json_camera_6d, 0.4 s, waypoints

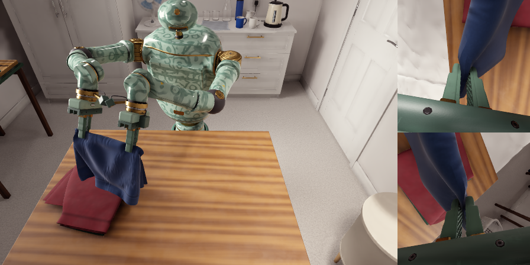R -393 6 873, -17 97 19, -28 14 -95, 8. L -221 49 830, -19 96 21, 28 -15 95, 10. Base. Camera 866, 0 -77 -64
{"right": {"position": [-0.393, 0.006, 0.873], "rotation": [0.943, 0.221, -0.250, -0.284, 0.138, -0.949], "gripper": 0.008}, "left": {"position": [-0.221, 0.049, 0.830], "rotation": [-0.943, -0.234, 0.238, 0.277, -0.153, 0.949], "gripper": 0.010}, "base": [0.000, 0.000, 0.000]}

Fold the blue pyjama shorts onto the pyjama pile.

{"right": {"position": [-0.394, 0.005, 0.873], "rotation": [0.938, 0.232, -0.257, -0.293, 0.136, -0.946], "gripper": 0.005}, "left": {"position": [-0.222, 0.049, 0.829], "rotation": [-0.943, -0.233, 0.238, 0.277, -0.152, 0.949], "gripper": 0.005}, "base": [0.037, -0.055, 0.034]}
